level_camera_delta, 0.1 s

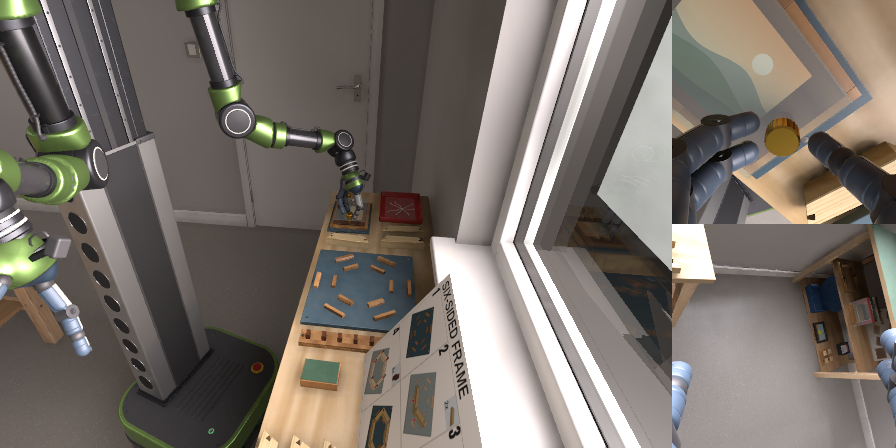R -370 375 299, 28 68 -68, -24 -63 -74, 126, tips 0 -75 146, 12 74 147, -12 74 147. L 50 660 1124, -2 100 -1, 59 1 -80, 33, tips 0 26 145, 12 -25 147, -12 -25 147. Base. Camera 722, 0 53 85, 100 0 0

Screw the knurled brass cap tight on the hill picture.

R500500500500500500500i500500500m500500500 L501501500500451498501t500500500i500500500m500500500 B500500500
